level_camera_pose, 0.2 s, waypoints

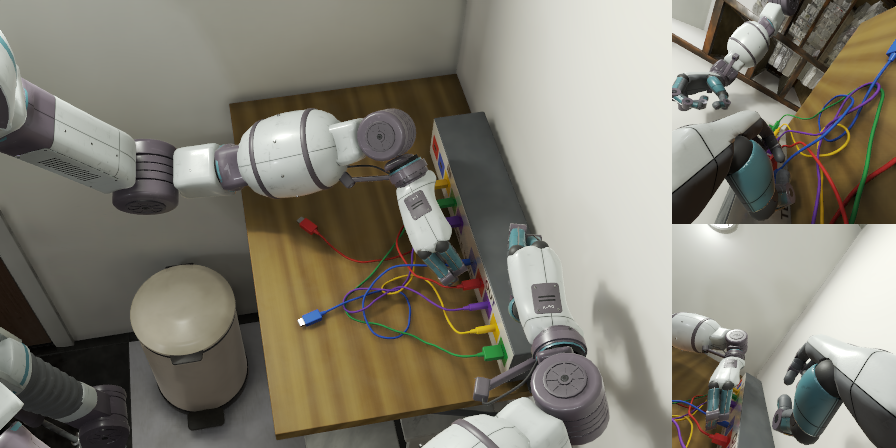R 248 981 632, 3 73 69, -4 -68 73, 8, tips 24 38 133, 26 79 135, 9 55 93. L 183 1165 747, 48 86 -17, -17 28 94, 4, tips 25 -40 133, 27 -75 135, 9 -54 92. Base. Camera 1205, -1 81 59, 100 1 0
R562745408503573569496432573008t500500500i500500500m500500500 L546791437548586483483528594004t500500500i500500500m500500500 B500500500

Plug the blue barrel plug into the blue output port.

R562745408504573569496431573009t500500499i500501500m500499500 L546791437548586483483528594000t499495500i500505500
